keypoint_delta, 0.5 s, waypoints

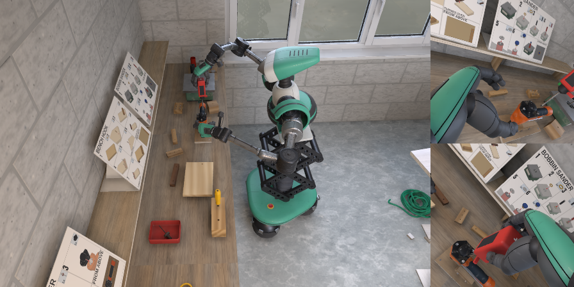R -107 1076 1631, -1 100 2, -95 0 -30, 34, tips 24 24 124, 20 75 126, 3 73 126, -13 66 121, -28 68 109. L -86 1183 1422, 0 42 91, 100 0 0, 70, tips 15 -4 124, 24 -89 125, 7 -89 125, -10 -40 66, -21 -39 60. Base. Camera 2256, -2 69 73, 100 3 0

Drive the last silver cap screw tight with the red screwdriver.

R513504499487499493515499509t497538484i500473492m501487496r501496499l500500500 L502500500504500499495500499t500500500i500501499m500500500r500500500l500500500
